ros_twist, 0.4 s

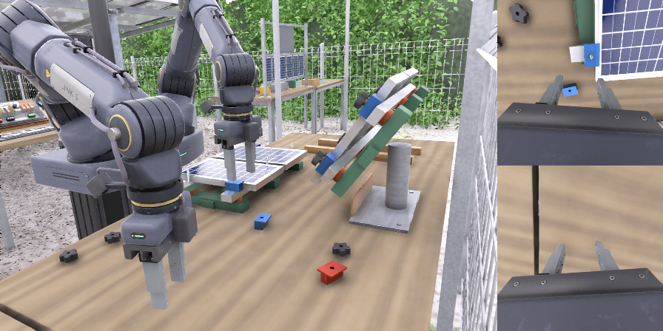R 579 -462 63, 0 1 -100, -29 96 1, 50. L 483 -101 110, -1 1 -100, 17 99 1, 56. Base. Camera 907 -782 362, -49 82 -29, 87 50 -5

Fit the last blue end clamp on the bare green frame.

right_twist: {linear: {x: 0.023, y: -0.038, z: -0.002}, angular: {x: 0.00, y: 0.00, z: 0.19}}
right_gripper: {position: 0.043}
left_twist: {linear: {x: 0.018, y: -0.034, z: -0.019}, angular: {x: -0.02, y: 0.00, z: 0.11}}
left_gripper: {position: 0.056}
cmd_vel: {linear: {x: 0.000, y: 0.000}, angular: {z: 0.000}}
